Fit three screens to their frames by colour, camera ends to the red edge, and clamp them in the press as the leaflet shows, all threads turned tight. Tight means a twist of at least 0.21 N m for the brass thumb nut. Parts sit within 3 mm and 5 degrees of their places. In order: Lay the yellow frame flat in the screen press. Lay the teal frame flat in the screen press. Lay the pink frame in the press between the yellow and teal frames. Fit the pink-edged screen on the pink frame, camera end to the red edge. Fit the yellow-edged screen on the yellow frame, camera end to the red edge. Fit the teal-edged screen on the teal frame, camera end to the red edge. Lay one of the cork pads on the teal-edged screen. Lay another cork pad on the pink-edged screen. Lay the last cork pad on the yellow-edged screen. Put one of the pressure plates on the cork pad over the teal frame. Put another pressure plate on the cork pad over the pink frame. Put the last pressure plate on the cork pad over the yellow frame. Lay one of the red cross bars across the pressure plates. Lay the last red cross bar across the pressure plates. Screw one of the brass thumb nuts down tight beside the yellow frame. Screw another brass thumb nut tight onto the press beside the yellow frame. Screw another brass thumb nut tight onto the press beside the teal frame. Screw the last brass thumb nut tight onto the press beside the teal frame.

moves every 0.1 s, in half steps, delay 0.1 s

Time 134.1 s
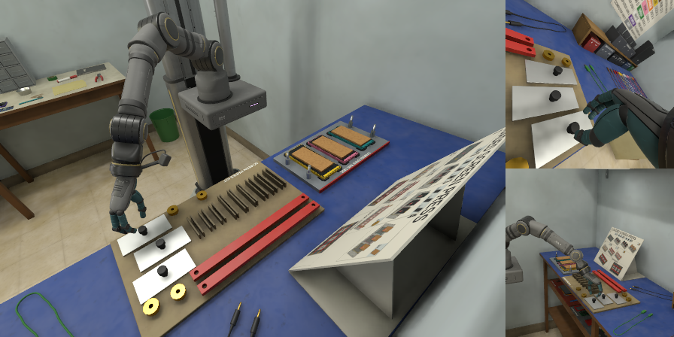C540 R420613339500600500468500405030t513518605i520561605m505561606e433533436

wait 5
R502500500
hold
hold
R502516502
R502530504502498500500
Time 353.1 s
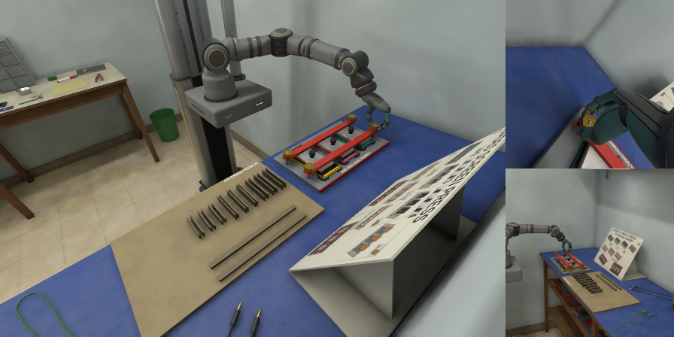C540 R596615431500600500567500426019t513524604i520553605m505559605e523561505

R498498498500500500500
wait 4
Rt504513496i499495498m500491497
R494498496500504500500t500501500i500499500m500499500
R492496494502504500500t500499500i500501500m500501500
Rt500499500i500502500m500502500
Rt500498500i499502500m500502500
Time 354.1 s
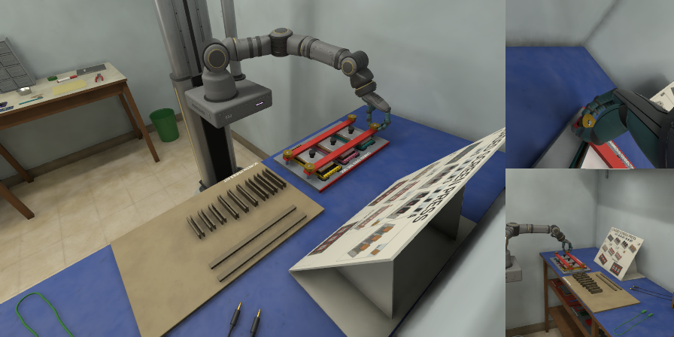C540 R595615431500600500566500425023t513523604i521556605m506560606e523561505

Rt500498500i499501500m500502500
Rt500492500i499506500m500505500
Rt500493500i499507500m500503500
Rt500495500i500507500m500501500
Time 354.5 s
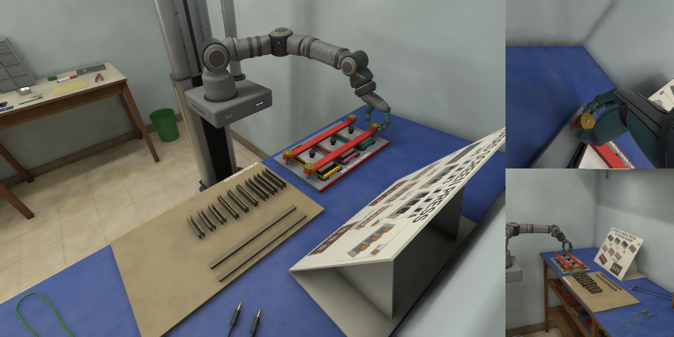C540 R595615430500600501566500425031t513518604i520560605m506564606e523561505

Ri500503500
R498500500500498500500i501500500
R498500498500492500500
R498498498500482500500i500499500
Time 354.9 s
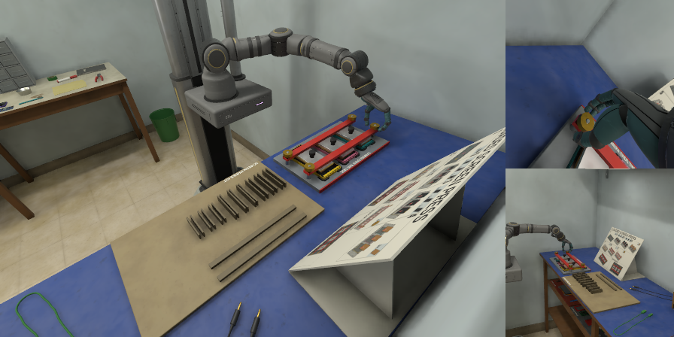C540 R595615430500600501566500425037t513515604i520565605m506564606e523561505

R500498498500472500500
R498498498500462500500
R498498498500458500500
R498498498500456500500
